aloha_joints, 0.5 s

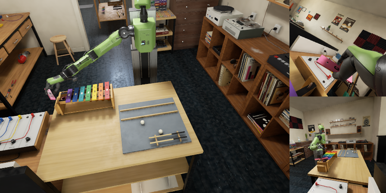R joints 21 60 74 -51 56, 551 -712 191, 33 -50 -80, 46 -65 60, 16, tips 15 25 124, 15 66 125, 6 45 62, -10 44 56. Torso joints 641. Base. Camera 1527 -100 981, -74 4 -68, 8 100 -3
[0.374, 1.047, 1.298, -0.883, 0.979, 0.16, 0.015, 0.025, 0.124, 0.015, 0.066, 0.125, 0.006, 0.045, 0.062, -0.010, 0.044, 0.056, 0.641, 0.000, 0.000, 0.000]

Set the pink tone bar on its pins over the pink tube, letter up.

[0.589, 0.934, 1.255, -1.267, 0.894, 0.01, 0.017, 0.043, 0.120, 0.018, 0.049, 0.120, 0.006, 0.045, 0.062, -0.010, 0.043, 0.056, 0.641, 0.000, 0.000, 0.000]
